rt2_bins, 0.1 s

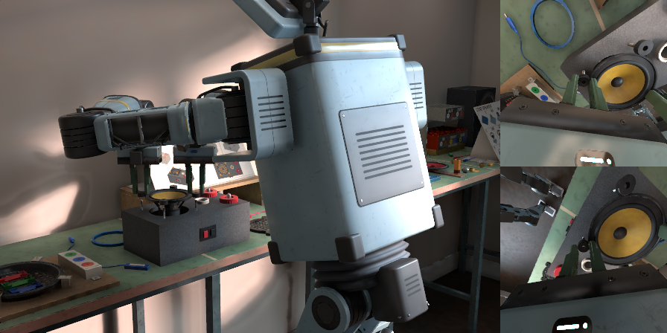R 372 115 173, -1 1 -100, 71 71 0, 21. L 476 222 171, 0 0 -100, -71 -71 0, 21. Base. Camera -871 1043 576, 72 -65 -22, -67 -74 0

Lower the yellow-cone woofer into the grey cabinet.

0 129 128 126 128 128 128 254 129 128 126 127 128 128 253 128 128 128
